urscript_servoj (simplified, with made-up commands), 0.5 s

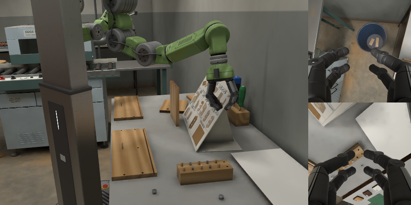R joints 86 -3 63 53 38 -126 32, 90 -701 228, -10 -22 -97, 26 -95 18, 15, tips 18 -15 146, 18 15 147, -18 15 147, -18 -16 146. L joints 10 -7 89 51 47 -129 94, 598 289 413, 49 9 -87, -45 -83 -34, 40, tips 18 28 147, 18 -28 147, -18 -27 147, -18 28 147. Torso joints 780. Base. Camera -761 -1150 553, 70 64 -31, 67 -74 -3
right: servoj([1.4990, -0.0530, 1.1070, 0.9208, 0.6644, -2.1985, 0.5595])
right: rq_move(225)
right: set_thumb([0.018, -0.015, 0.146])
right: set_index([0.018, 0.015, 0.147])
right: set_middle([-0.018, 0.015, 0.147])
right: set_ring([-0.018, -0.016, 0.146])
left: servoj([0.1783, -0.1218, 1.5541, 0.8836, 0.8141, -2.2537, 1.6336])
left: rq_move(175)
left: set_thumb([0.018, 0.028, 0.147])
left: set_index([0.018, -0.028, 0.147])
left: set_middle([-0.018, -0.027, 0.147])
left: set_ring([-0.018, 0.028, 0.147])
set_torso([0.780])
set_base([0.000, 0.000, 0.0000])

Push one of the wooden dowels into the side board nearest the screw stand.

right: servoj([1.5237, 0.1297, 0.8497, 0.7776, 0.3753, -2.0046, 0.5237])
right: rq_move(226)
right: set_thumb([0.018, -0.015, 0.147])
right: set_index([0.018, 0.016, 0.147])
right: set_middle([-0.018, 0.016, 0.147])
right: set_ring([-0.018, -0.016, 0.147])
left: servoj([0.1772, -0.1225, 1.5545, 0.8842, 0.8130, -2.2538, 1.6344])
set_base([0.000, 0.000, -0.0001])
